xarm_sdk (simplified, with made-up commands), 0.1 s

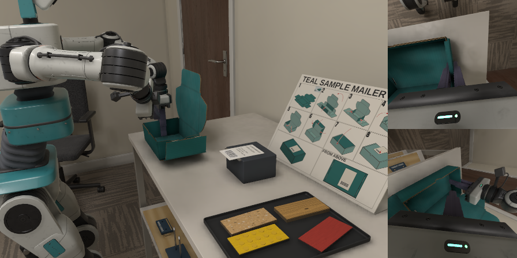R 424 -23 131, 39 66 -65, 28 59 76, 0. L 476 94 20, 1 0 -100, 2 100 0, 9. Base. Camera 146 -1129 462, 34 88 -33, 93 -37 -5
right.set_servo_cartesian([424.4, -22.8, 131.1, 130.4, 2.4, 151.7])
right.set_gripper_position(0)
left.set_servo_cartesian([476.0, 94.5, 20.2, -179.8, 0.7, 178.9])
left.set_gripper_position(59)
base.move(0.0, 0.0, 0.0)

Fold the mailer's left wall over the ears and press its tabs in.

right.set_servo_cartesian([432.4, -64.9, 138.3, 138.7, 3.7, 156.1])
right.set_gripper_position(266)
left.set_servo_cartesian([475.6, 95.3, 17.1, -179.8, 0.2, 179.0])
left.set_gripper_position(46)
base.move(0.1, 0.1, 0.0)
